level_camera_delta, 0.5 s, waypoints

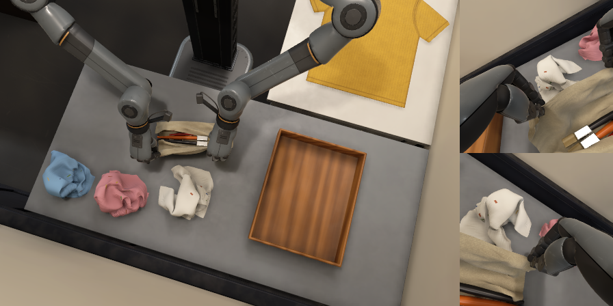R -240 1074 220, 17 98 4, -26 9 -96, 0, tips 14 42 123, 23 47 124, 6 51 127, -13 48 121. L -56 1036 222, -17 99 -1, 15 4 99, 0, tips 17 -39 124, 24 -51 125, 6 -47 125, -13 -48 121. Base. Camera 1165, 0 98 20, 100 0 0

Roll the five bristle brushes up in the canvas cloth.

R487489516495493502500t506525489i499486493m500489494r500500500 L498502500t504471487i498519491m500507496r500500500 B500500500
